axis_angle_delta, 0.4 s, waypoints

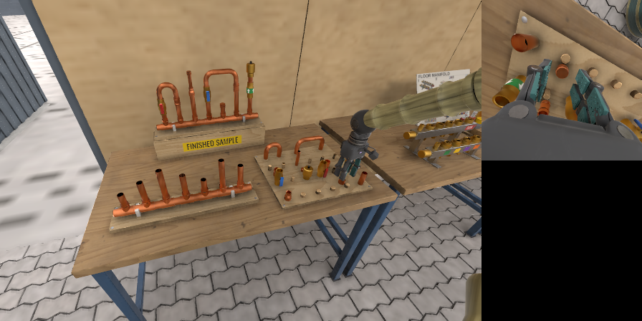R 714 -612 59, 1 0 -100, -20 98 0, 47. Base. Head -14 37. Camera 135 -22 649, 78 -19 -60, -24 -97 0

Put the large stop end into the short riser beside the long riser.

position: 0.1 0.1 -4.0
base: 0.0 0.0 0.0
head: 0.1 0.0
